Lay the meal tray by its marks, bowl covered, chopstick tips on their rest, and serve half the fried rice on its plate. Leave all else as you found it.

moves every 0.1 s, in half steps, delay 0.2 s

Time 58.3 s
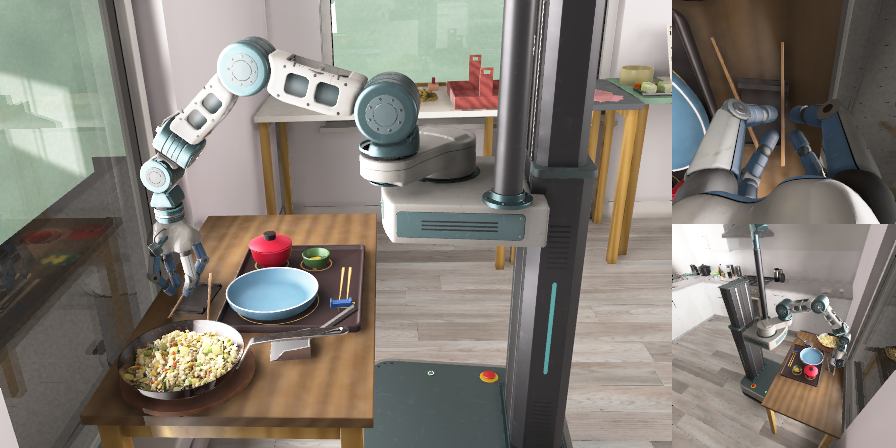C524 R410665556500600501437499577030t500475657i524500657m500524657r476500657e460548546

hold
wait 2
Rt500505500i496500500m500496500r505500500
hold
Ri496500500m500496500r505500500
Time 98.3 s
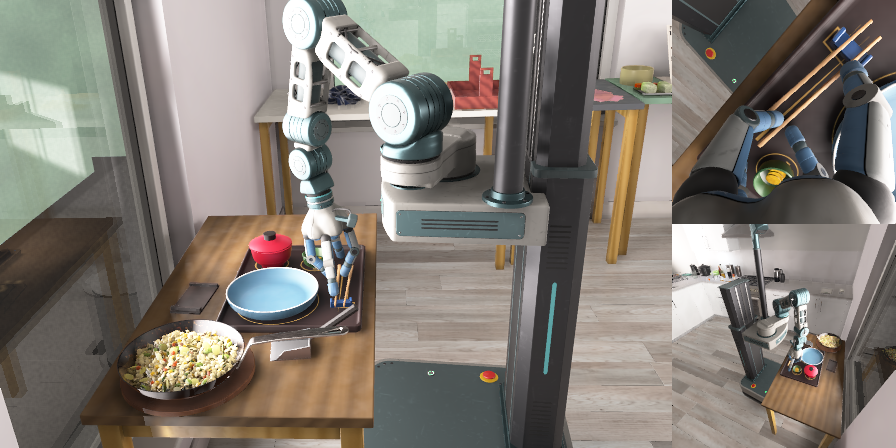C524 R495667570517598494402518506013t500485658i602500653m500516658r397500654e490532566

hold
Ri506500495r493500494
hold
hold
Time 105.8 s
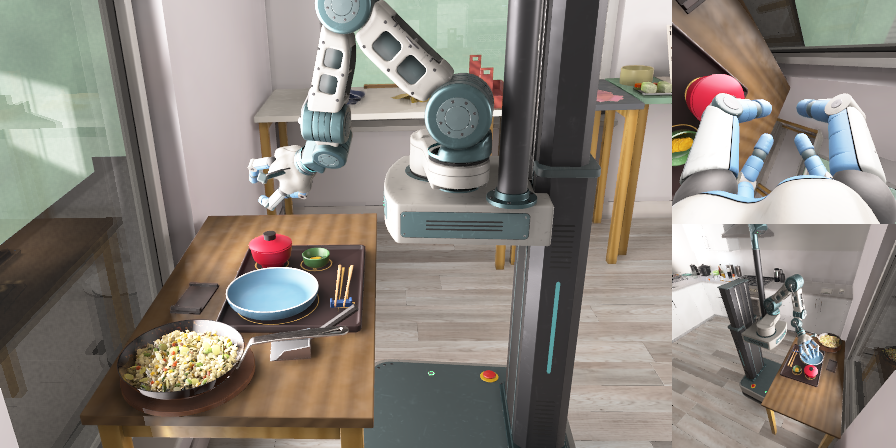C524 R458622589441552562526439575052t500464658i536500658m500535658r465500658e507521534

B483499558
B482499564
R500500500 B480499570
B478498575
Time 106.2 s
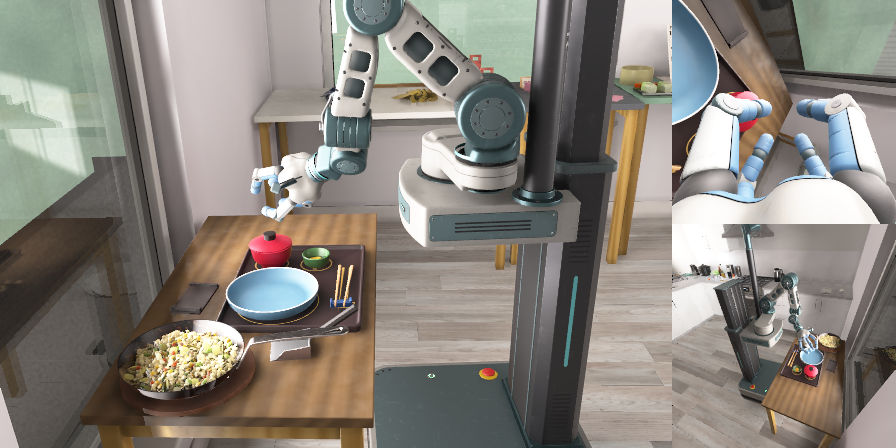C524 R462622572433552552514439578052t500464658i536500658m500535658r465500658e518521525

B478498578
B478498578
B477498577
B477498576
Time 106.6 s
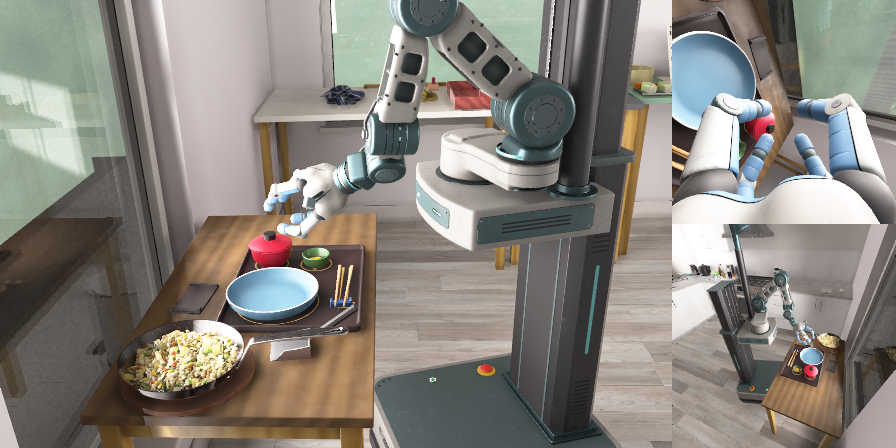C524 R472622547422552536496439579052t500464658i536500658m500535658r465500658e537521514

B478498575
B480498570
B482499565
B483499558
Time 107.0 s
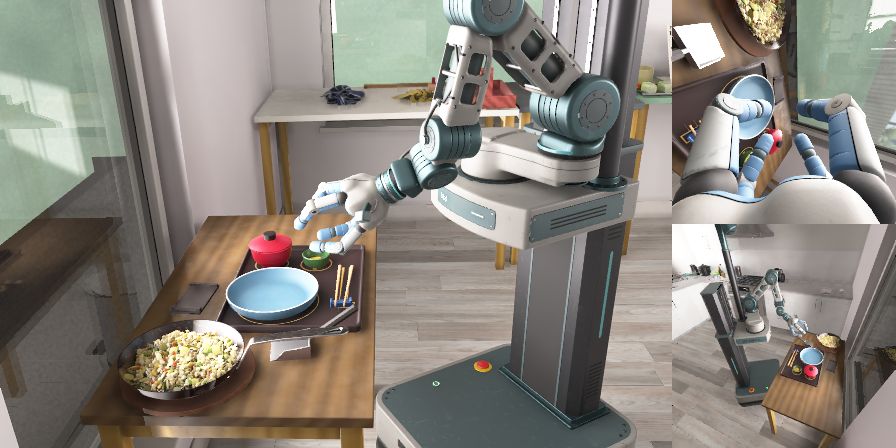C524 R488622525416552517478439576052t500464658i536500658m500535658r465500658e560521508

B485499552
B487499544
B490499534
B493499524
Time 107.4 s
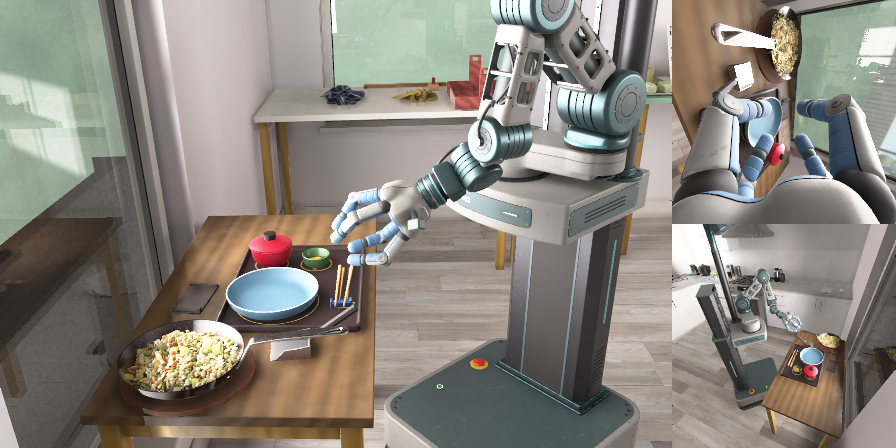C524 R504622511415552501464439571052t500464658i536500658m500535658r465500658e577521507

R499500502 B496499514
hold
R497500501
hold
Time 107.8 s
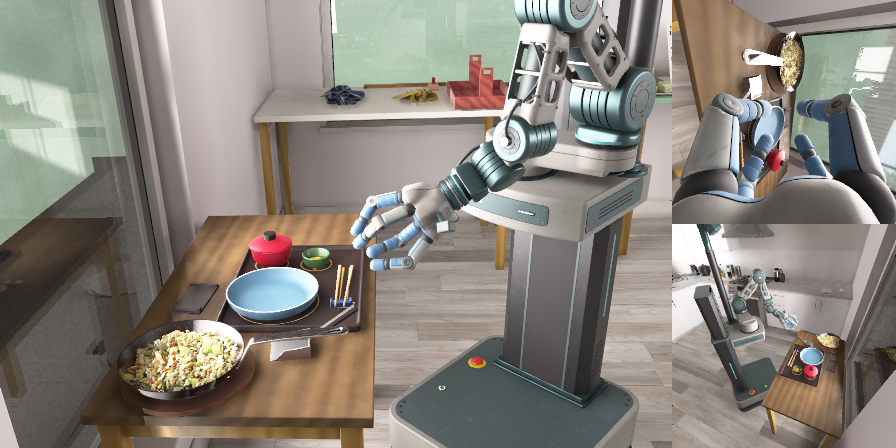C524 R512622506415552494458439568052t500464658i536500658m500535658r465500658e585521508

hold
hold
R500502500 B500500500
R500512500e500512500
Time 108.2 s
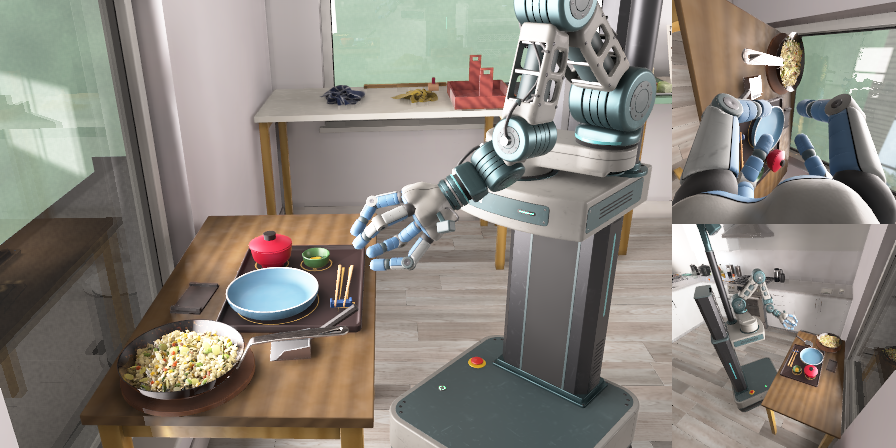C524 R511622506415552494458439568052t500464658i536500658m500535658r465500658e585521508

R500528500e500528500
R500544500e498544499
R500552500e494552494
R500550500e496550495
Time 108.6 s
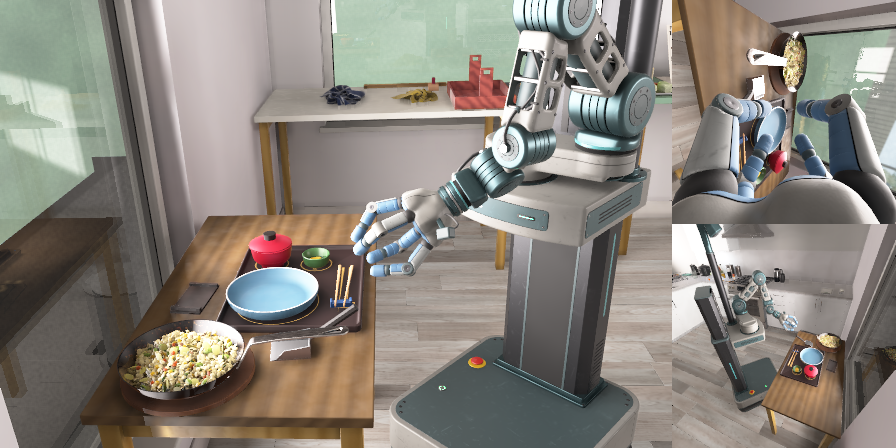C524 R511626506415552494458439568052t500464658i536500658m500535658r465500658e584524508

R500546500e498546499
R500538500e502538501
R500538500e502538501
R500534500e508534506
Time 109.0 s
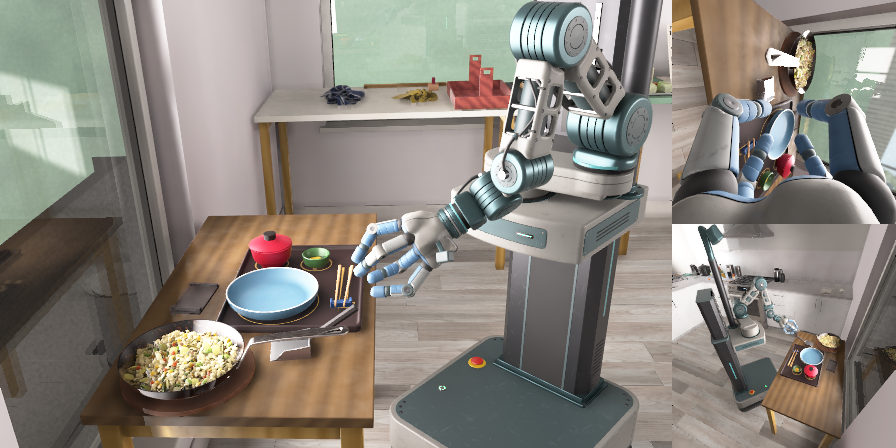C524 R511636506415552494458439568052t500464658i536500658m500535658r465500658e584535507

R500522500e508522511
Re505508503
hold
hold
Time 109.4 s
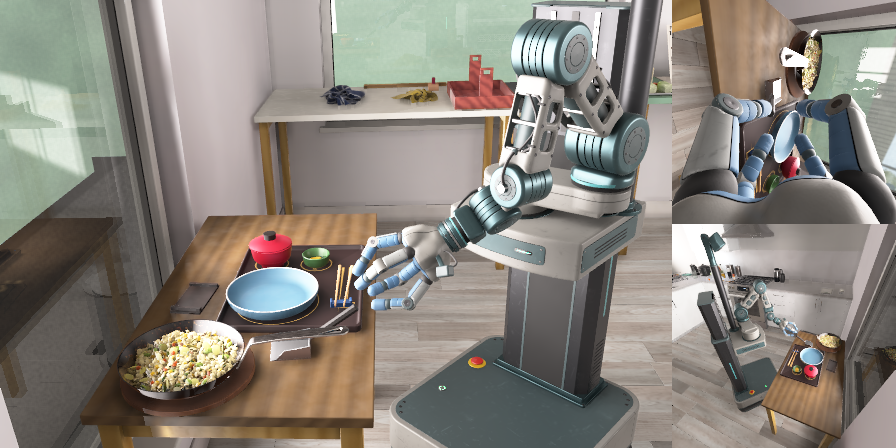C524 R511642506415552494458439568052t500464658i536500658m500535658r465500658e585541509

hold
hold
R497516501
R494530499500502500500
R492538498
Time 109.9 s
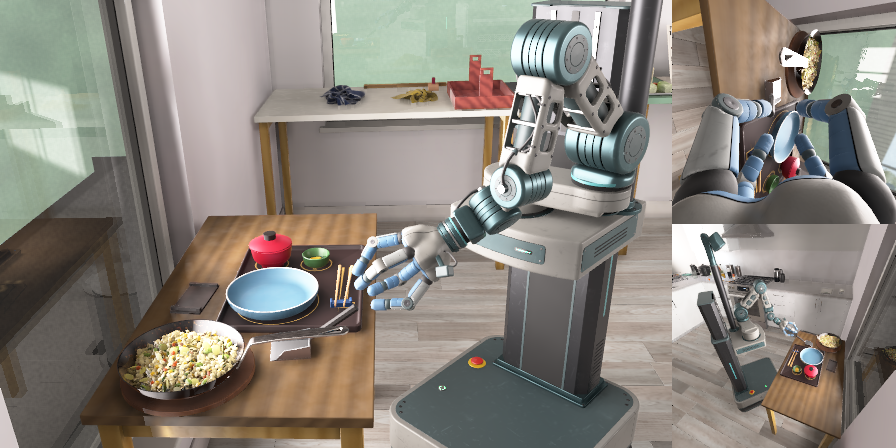C524 R511642506415552494458439568052t500464658i536500658m500535658r465500658e585541508

R495534497
R497520501
hold
hold
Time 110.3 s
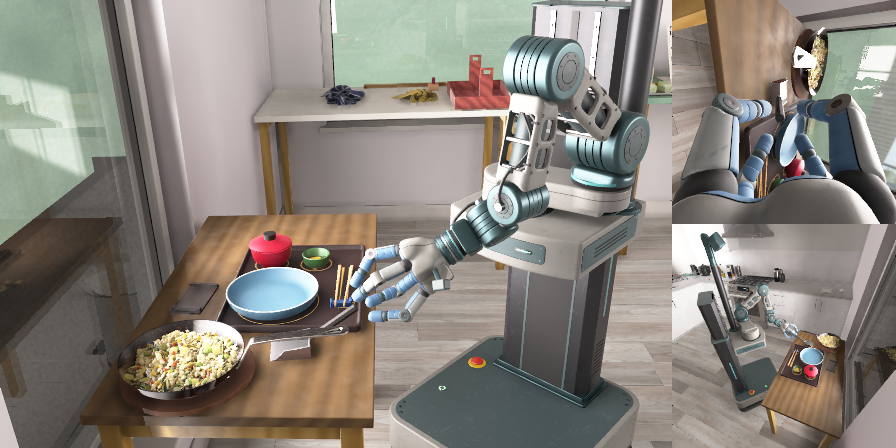C524 R510648506415552495459439568052t500464658i536500658m500535658r465500658e581548505

hold
R487510500t500505500i494500500m500494500r506500500
R471520498
R461526497t500505500i494500500m500494500
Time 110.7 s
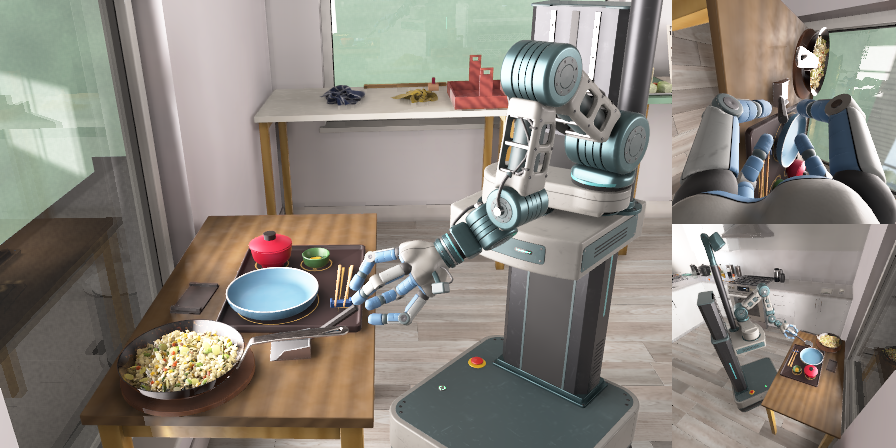C524 R510649506415552495459439568052t500464658i536500658m500535658r465500658e580549504

R459524496497500501500t500505500i494500500m500494500r506500500
R461524497t500505500i494500500m500494500r506500500
R462524500t500505500i494500500m500494500
R462524498t500505500i494500500m500494500r506500500
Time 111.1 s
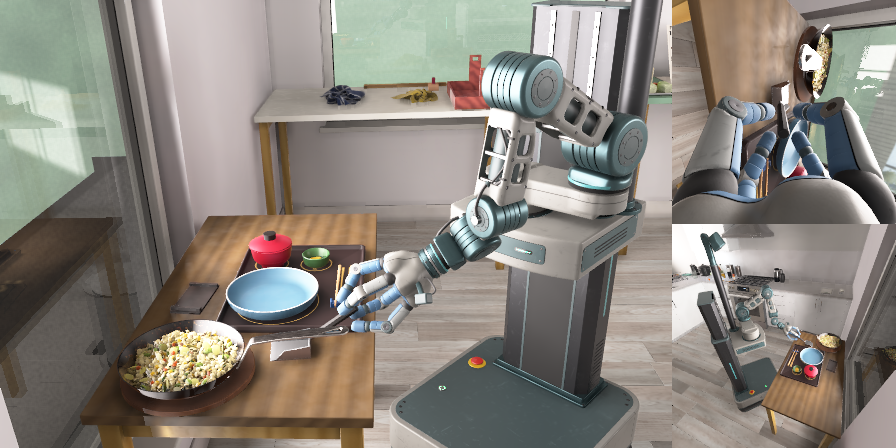C524 R502654505414552495460440569038t500471658i529500658m500528658r472500658e573553504

R462524498t500505500i494500500m500494500r506500500
R467520498t500505500i494500500m500494500r506500500
R473516499t500505500i494500500m500494500r506500500
R485510499t500505500i494500500m500494500r506500500
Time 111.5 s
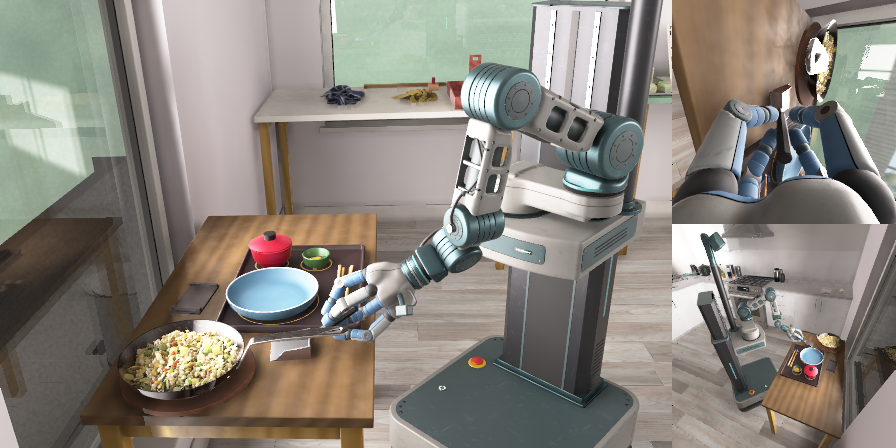C524 R494659505414551495460440569025t500477658i522500658m500521658r478500658e565557504

Rt500505500i494500500m500494500r506500500
Rt500505500i493500500m500494500r506500500
Rt500500499i493500499m500494499r500500499
Rt500502499i497500498m500497499r504500498
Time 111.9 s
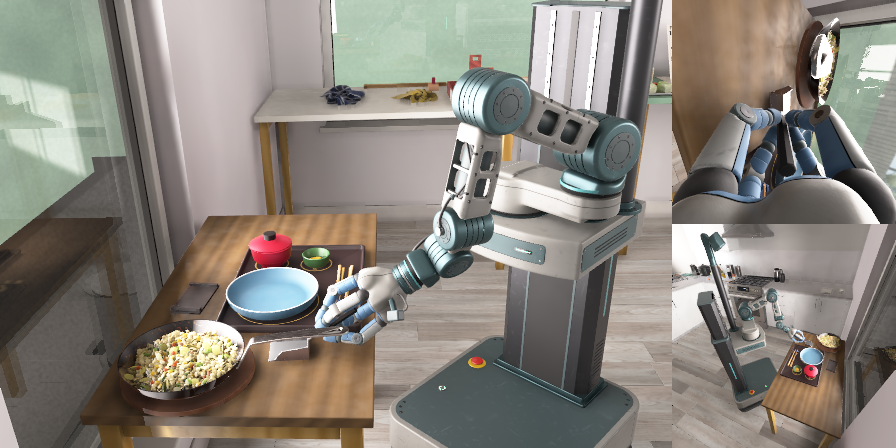C524 R491661505414552495459440569013t500482658i515500658m500514658r484500658e561559505

R500492500t500513493i482500489m500483490r520500489
R500478500t500521489i472500481m500473482r531500481
R500458500t500520489i472500481m500473481r530500481
R500438500
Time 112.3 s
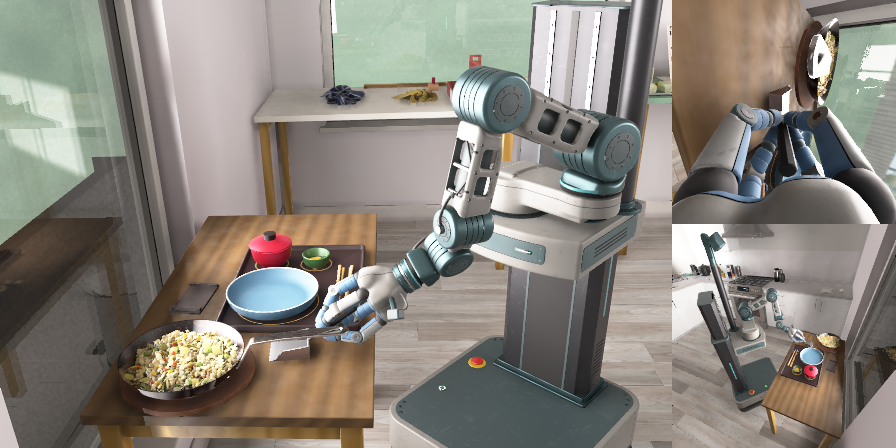C524 R491660505414552495459440569009t500484657i513500658m500512658r485500658e561558505

R499426502
R499426502t500521488i470500479m500471479r532500478
R500436500t500524485i466500475m500468475r536500474e543448525
R500452500t500526483i463500471m500465472r538500470
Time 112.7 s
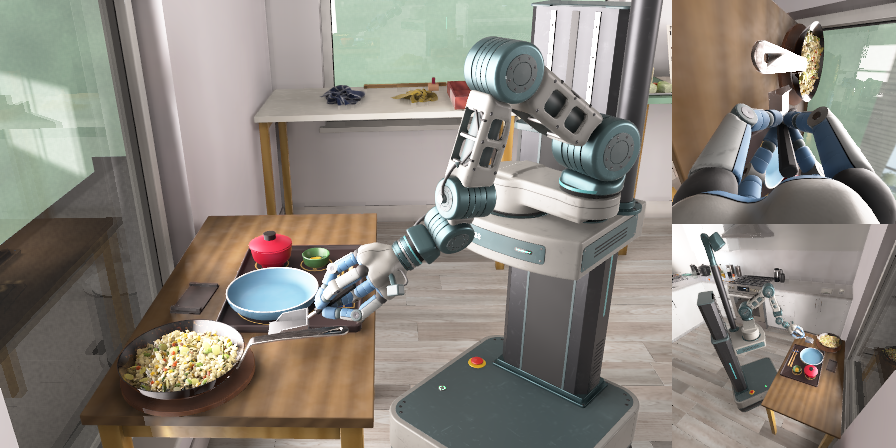C524 R491647505415552495459440569008t500484657i512500657m500511657r485500658e566547508

R500472500t500526484r538500471
R500488500t500525484
R500498500
hold
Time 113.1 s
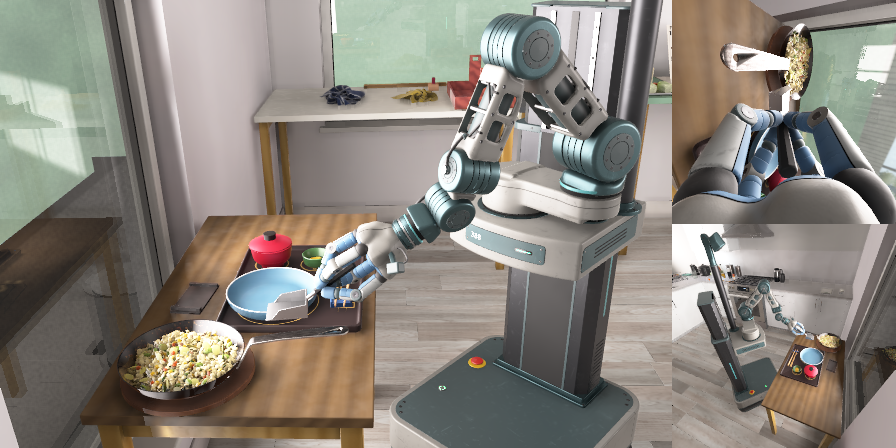C524 R491639505415552495459440569007t500484657i512500657m500511657r486500657e573539512

hold
R490492488501504494500
R482482475500510487500
R474472459500516479500
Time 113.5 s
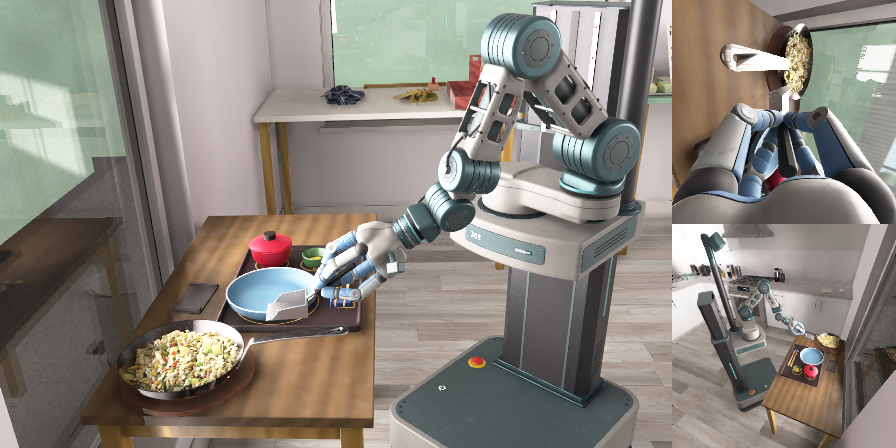C524 R491639505415552495459440569007t500484657i512500657m500511657r486500657e573539512

R469468452499520472500
R462466448496522469500
R457468448494522468500
R455470452494520469500
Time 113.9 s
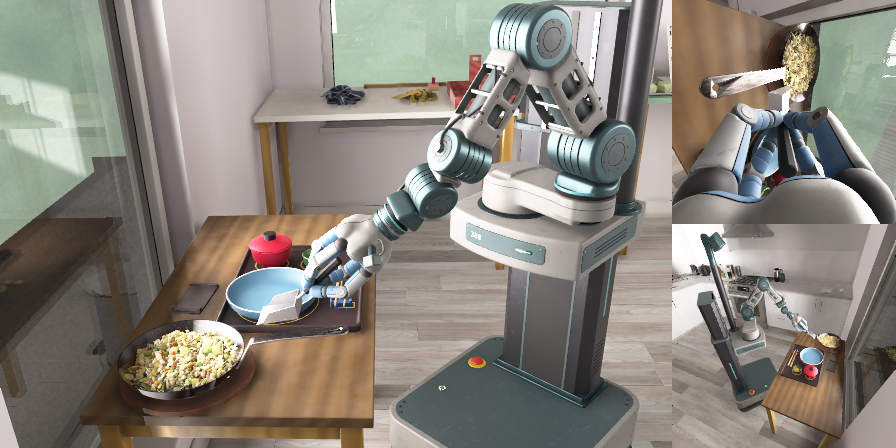C524 R485633496425566504458447574007t500484657i512500657m500511657r486500657e576535508

R456474454492520468500
R454476458492520468500
R452476459491520470500i464499471m499465472r538499471
R451478460491520470500i464499471m499465472r538499471
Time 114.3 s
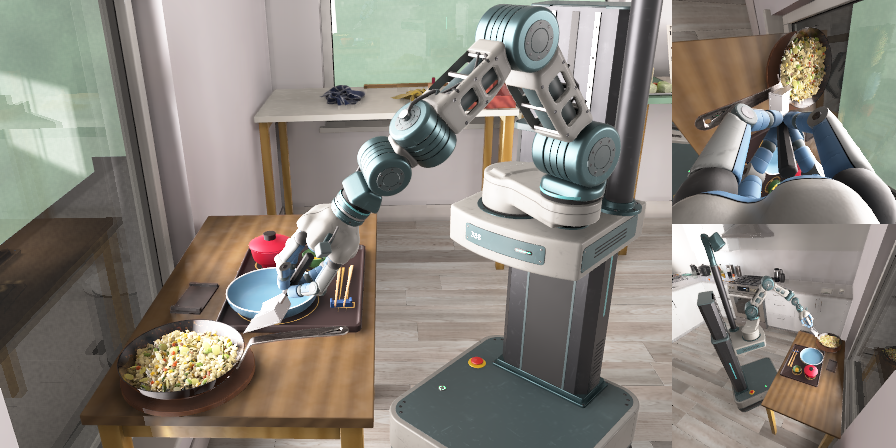C524 R477628486443581511460461583007t500484657i512500657m500511657r486500657e569535503

R450480462491522470500i464499471m499465472r538499471
R448484466491522470500i464499471m499465472r538499471
R445488467489522469500i464499472m499465472r538499471
R444494468486520470500i464499472m499465472r538499471
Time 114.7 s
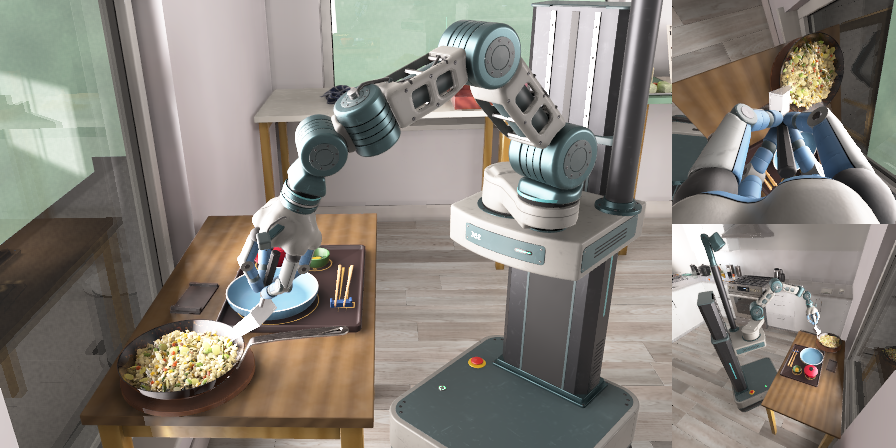C524 R467623478463592513466474591007t500484657i512500657m500511657r486500658e554539498

R446500474485520472500i464498472m499465472r538498471
R449510480485520474500i464498472m499465472r538498471
R453520486485518476500i464498472m499465472r538498471e409570510
R463536496491512486500i464498472m499465472r538498471
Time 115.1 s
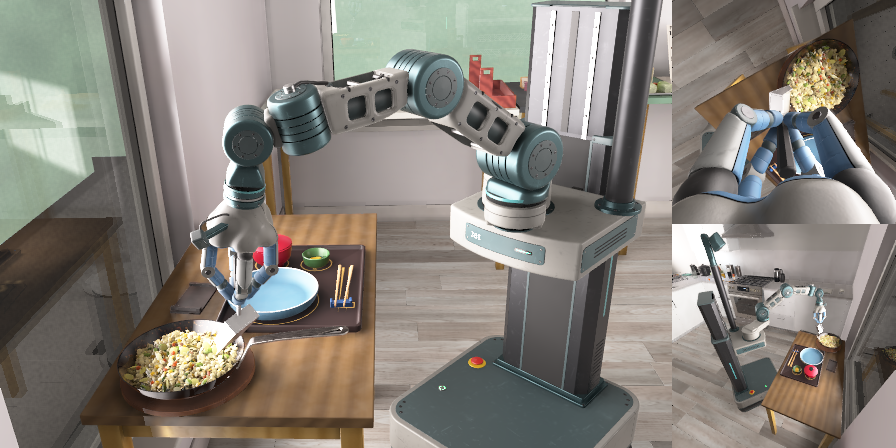C524 R456623472485599508477488597007t500484657i512500657m500511657r486500658e533549495

R475548505i464498472m499465473r538498471
R484554509502500505500i464498472m499465473r538498471
R485554510506500510500i464498472m499465473r538498471
R491550504511500517500i464498472m499465472r538498471
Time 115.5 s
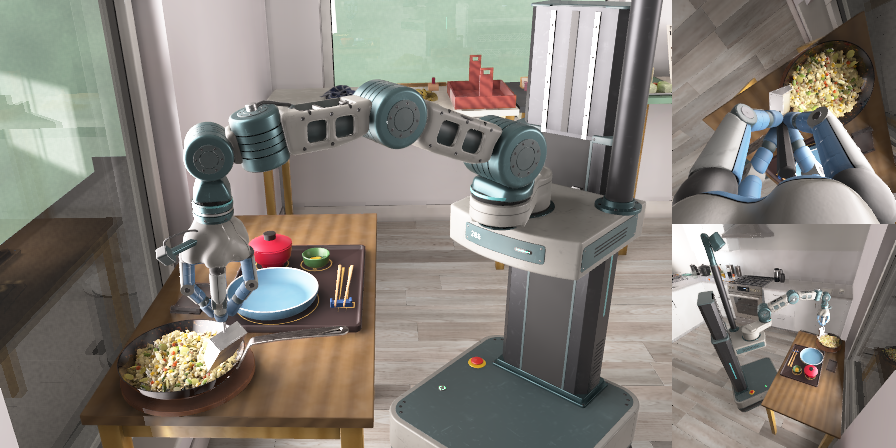C524 R450631471494600504483495598007t500484657i512500657m500511657r486500658e519561497

R498542499515500524500i464498472m499465472r538498471
R506532497519500528500i464498472m498465472r538498471
R508522498522500532500i464498472m498465472r538498471
R506520497525500534500i464498472m498465472r538498471
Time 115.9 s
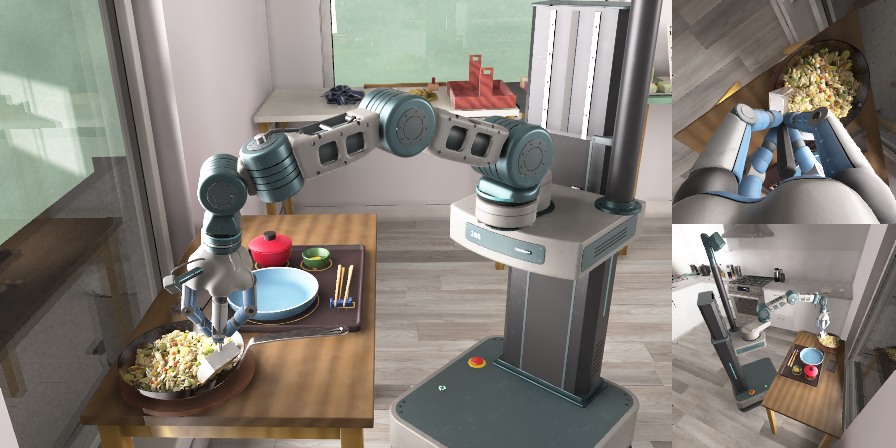C524 R448640472481597512484485598007t500484657i512500657m500511657r486500657e522563493

R509520496525500534500i464498472m498465473r538498471
R509526496523500533500i464498472m498465473r538498471
R508526498523500533500i464498472m498465473r538498471
R507530495523500533500i464498472m498465473r538498471
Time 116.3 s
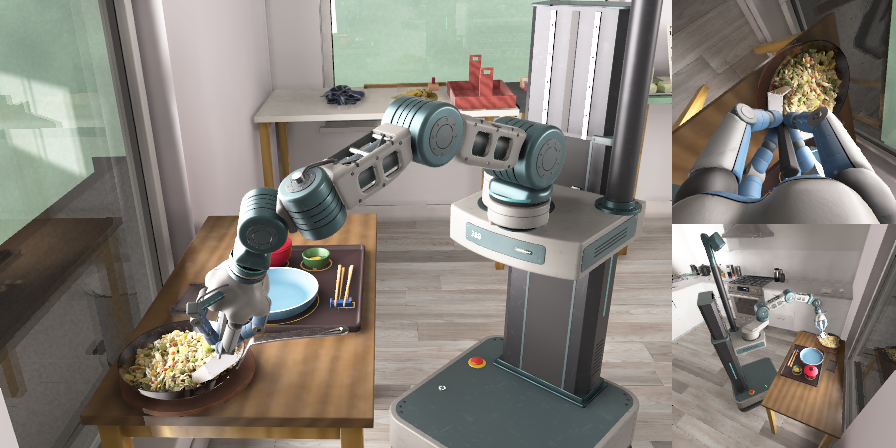C524 R449645471461588527490466594007t500484657i512500657m500511657r486500657e531565485

R507532495523500533500i464498472m498465473r538498471
R506532497523500533500i464498472m498465473r538498471
R500532500522500532500i464498472m498465473r538498471
R485526512515500524500i464498472m498465473r538498471
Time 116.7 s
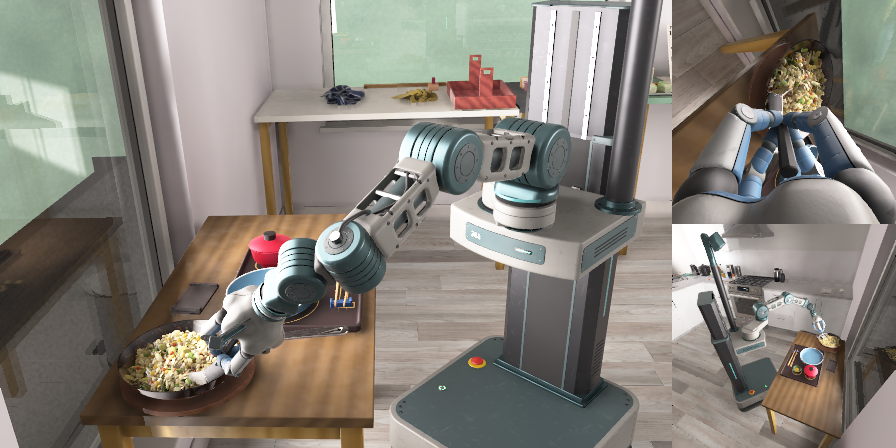C524 R450651471442571540499451587007t500484657i512500657m500511657r486500657e538573477

R469516524510500515500i464498472m498465473r538498471
R463506528510500512500i464498472m498465473r538498471
R469502520512500515500i464497472m498465473r538498471
R486496509515500524500i464497472m498465473r538497471
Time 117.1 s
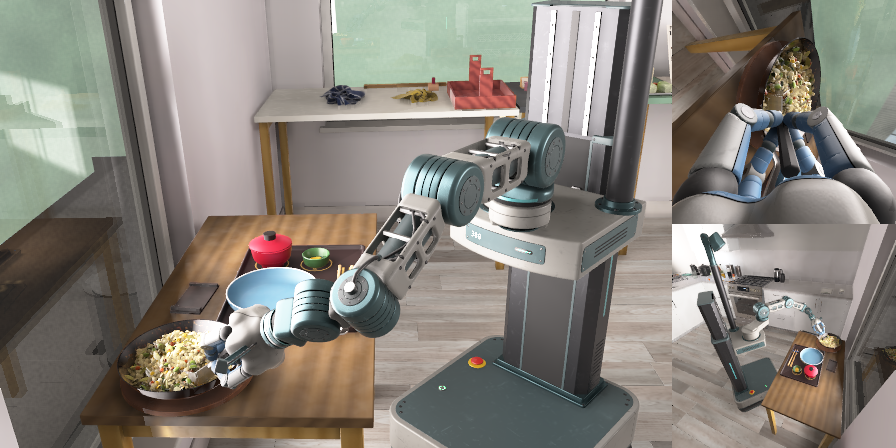C524 R446655474433558547507442581007t500484657i512500657m500511657r486500657e538584473

R500490500518500530500i464497472m498465473r538497471
R509476496519500528500i464497472m498465473r538497471
R513464493515500519500i464497472m498465473r538497471
R513458493508500511500i464497472m498465473r538497471
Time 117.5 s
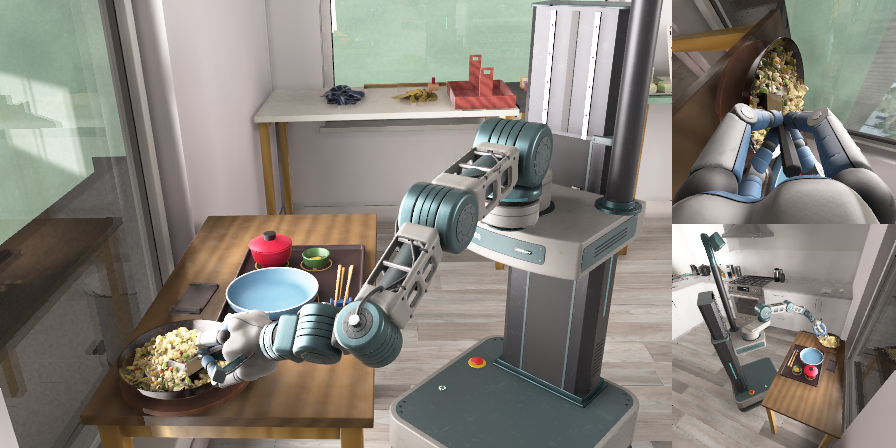C524 R443653475425541552517436575007t500484657i512500657m500511657r486500657e537595472

R514460491i464497472m498465473r538497471
R509474496503500504500t499525485i464497472m498465473r538497471
Ri464497472m498465473r538497471
Rt499525485i464497472m498465473r538497471
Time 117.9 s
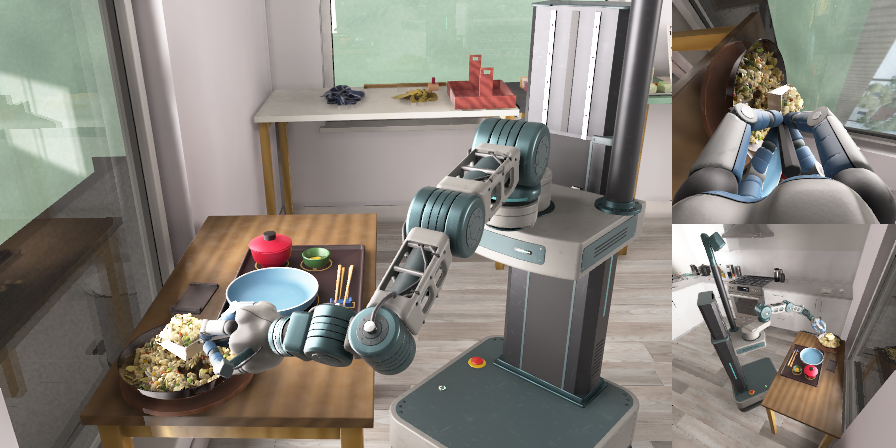C524 R446645474423533554521434572007t500484657i512500657m500511657r486500657e539596470

R499498502500500500500t499525485i464497472m498465473r538497471
Rt499525485i464497472m498465473r538497471
R502500501t499525485i464497472m498465473r538497471
Rt499525485i464497472m498465473r538497471
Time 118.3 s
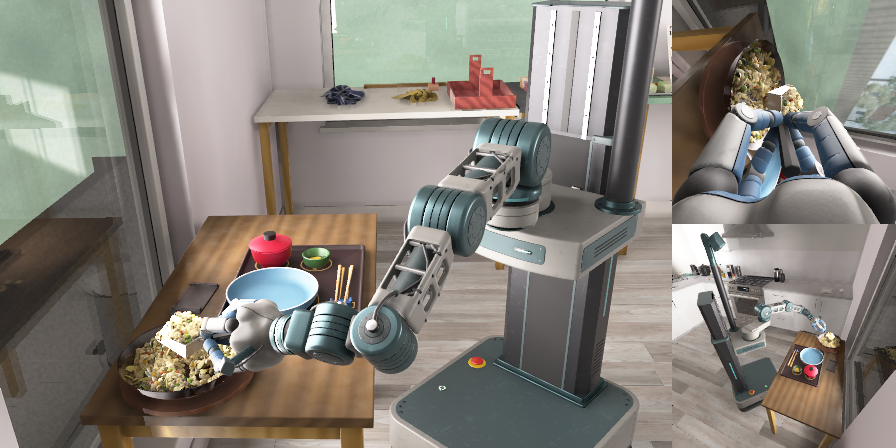C524 R446644474423533554522434572007t500484657i512500657m500511657r486500657e540595470

Rt499525485i464497472m498465473r538497471
Rt499525485i464497472m498465473r538497471
Rt499525485i464497472m498466473r538497471
R503494506t499525485i464497472m498466473r538497471
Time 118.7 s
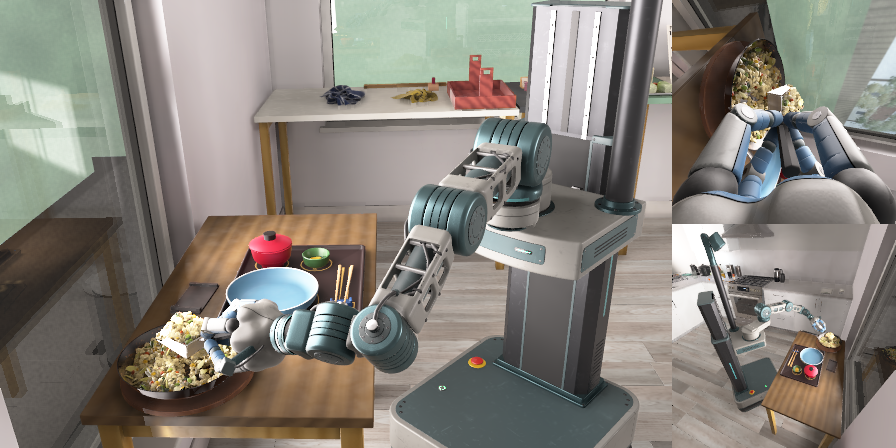C524 R446645474423533554521434572007t500484657i512500657m500511657r486500657e540595470

R511490517t499525485i464497472m498466473r538497471
R523482533500498500500t499525485i464497472m498466473r538497471
R536478548t499525485i464497473m498466473r538497471e535422512
R547476566500498500500t499525485i464497472m498466473r538497470e544420523
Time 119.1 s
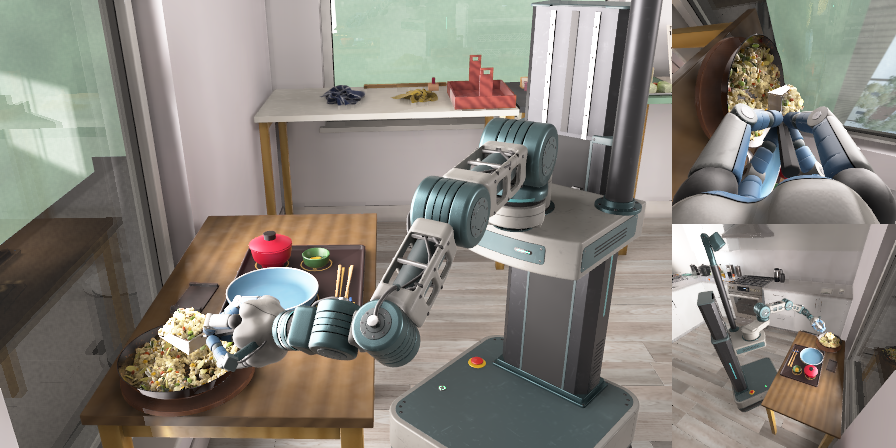C524 R447644476422533554521434572007t500484657i512500657m500511657r486500657e541592470

R558480578500498500500t499525485i464497472m498466473r538497470
R562484587500498500500t499525485i464497472m498466473r538497470
R564492593t499525485i464497472m498466473r538497471
R564498593500500500500t499525485i464497472m498466473r538497471
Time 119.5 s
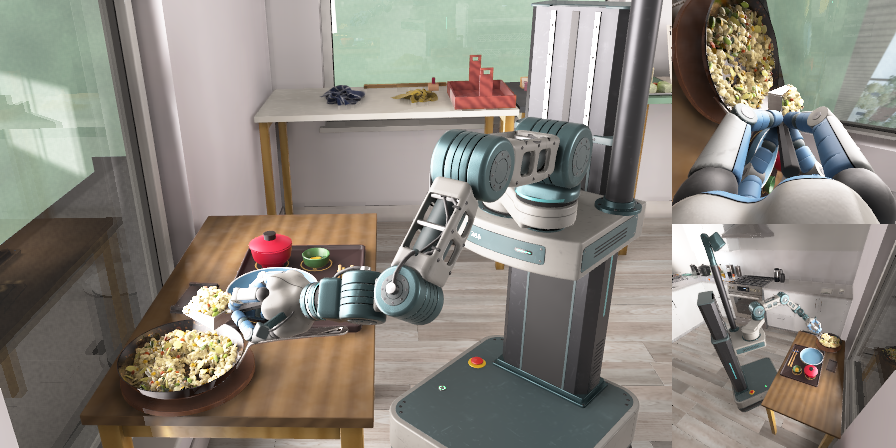C524 R457639490421533551519434573007t500484657i512500657m500511657r486500657e549575474

R566500594500498500500t499525485i464497472m498466473r538497470
R564496593499498497500t499525485i464497472m498466473r538497470
R560490593498498492500t499525485i464497472m498466473r538497470
R551482588493500483500t499525485i464497472m498466473r538497470
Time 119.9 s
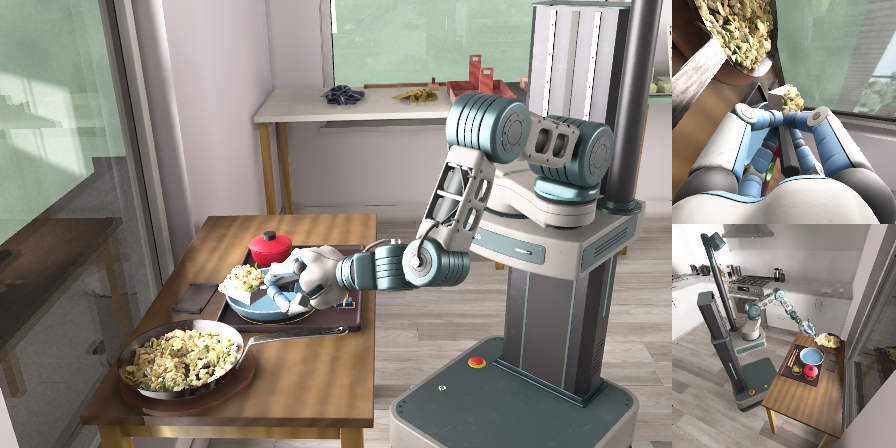C524 R471639509420534549517434574007t500484657i512500657m500511657r486500657e555564482

R539476580486500475500t499524485i464497472m498466473r538497470
R526476566482500470500t499524485i464497472m498466473r538497470
R515478553481500467500t499524485i464497472m498466473r538497470
R500482538481500467500t499525485i464497472m498466473r538497470
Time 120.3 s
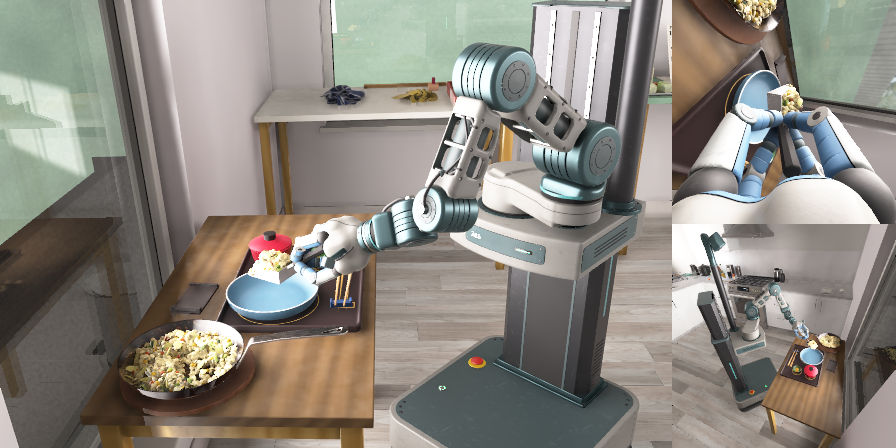C524 R481635526425548545508439578008t500484657i512500657m500511657r486500657e560548495

R488488527481500467500t499524485i464497472m498466473r538497470
R477492517481500467500t499524485i464497472m498466473r538497470
R472494515481500467500t499524485i465497472m497466473r538497470
R469498515481500467500t499524485i465497472m497466473r538497470
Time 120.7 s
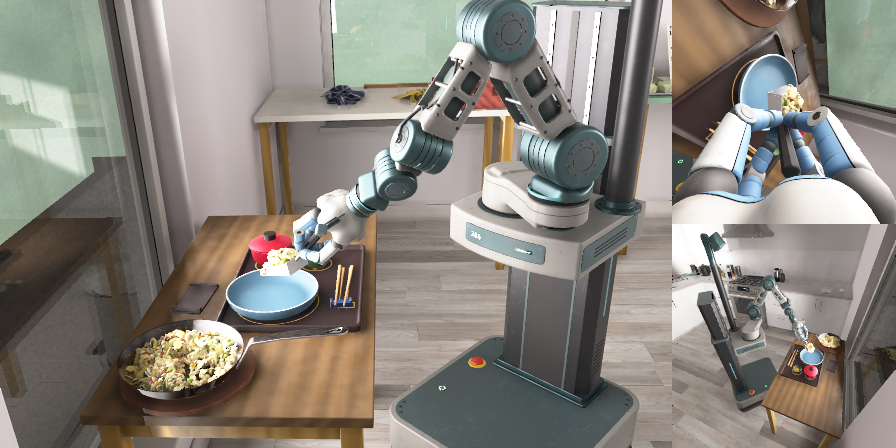C524 R481633534438570537495450586008t500484657i512500657m500511657r486500657e563532510

R468500517480500469500t499524485i465496472m497466473r538497470
R468498517478500468500t499524485i465496472m497466473r538497470
R468492517478498468500t499524485i465496472m497466473r538497470
R468486517481498467500t499524485i465496472m497466473r538496470
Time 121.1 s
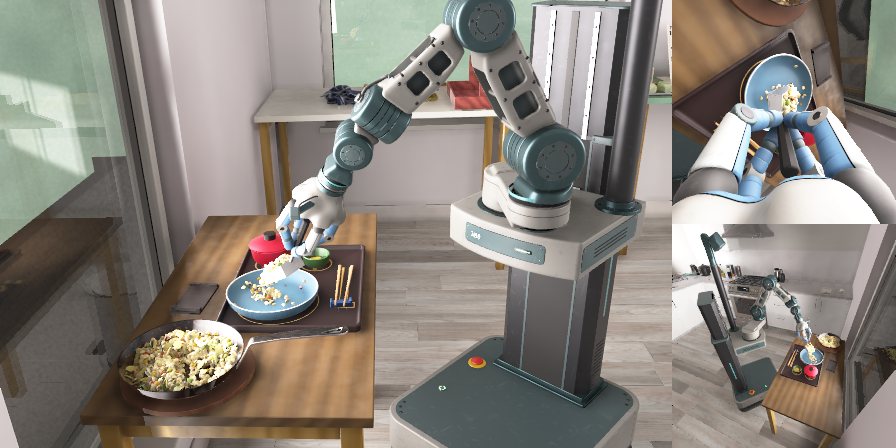C524 R476633536457586526485464592008t500484657i512500657m500511657r486500657e558529518

R470482518481500467500t499524485i465496472m497466473r538496470
R470478518480500469500t499524485i465496472m497466473r538496470
R469476520478500468500i465496473m497466474r538496471
R470472518480500469500i465496473m497466474r538496471
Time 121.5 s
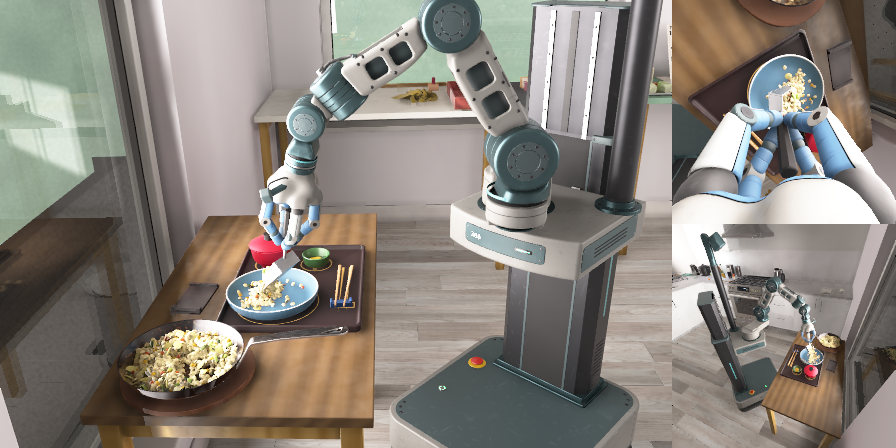C524 R470631540478597513478482596007t500484657i512500657m500511657r486500657e547529524

R472470515484500471500i465496473m497466474r538496471
R478472511487500477500i465496473m497466474r538496471
R485480510491500484500t499524485i465496473m497466474r538496470
R492488507494502490500t499524485i465496473m497466474r538496470
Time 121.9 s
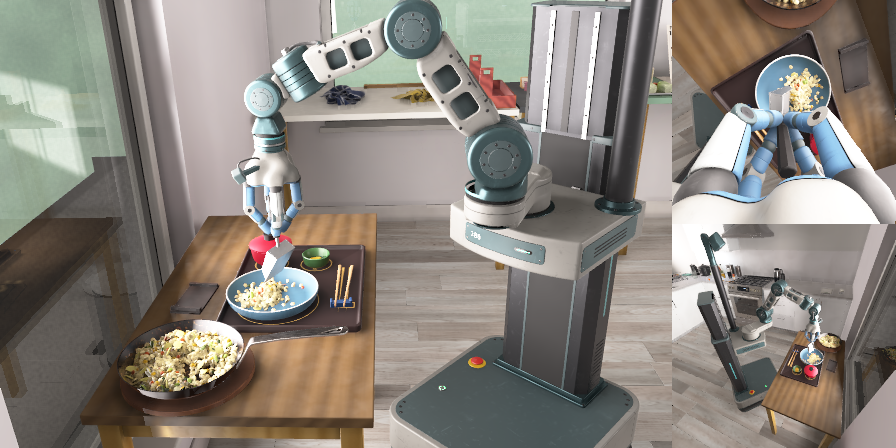C524 R465625543499600501476499597007t500484657i512500657m500511657r486500657e533532532

Rt499524485i465496473m497467474r538496470
R500500500498500499500t499524485i465496473m497467474r538496470
Rt499524485i465496473m497467474r538496470
R500500500t499524485i465496473m497467474r538496470
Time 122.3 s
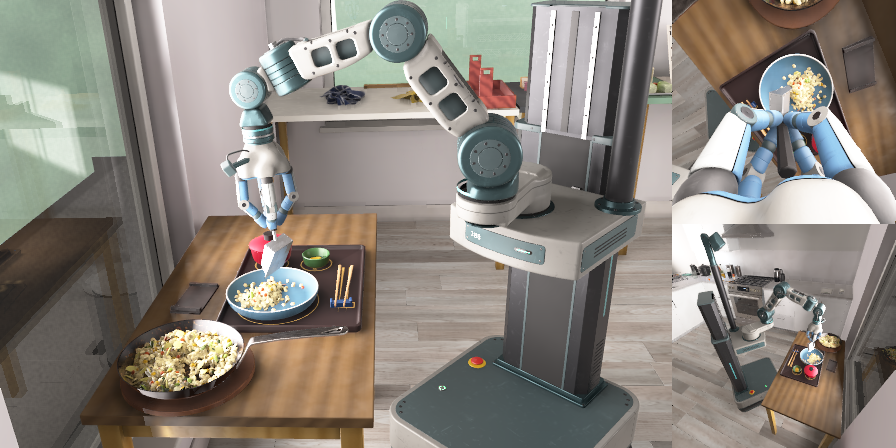C524 R464623544505600497477504597007t500484657i512500657m500511657r486500657e528534536

R498498499t499524485i465496473m497467474r538496470
R496498495500492500500t499524485i465496473m497467474r538496470
R492496489500482500500t499524485i465496473m497467474r538496470
R489494483499472502500t499524485i465496473m497467474r538496470
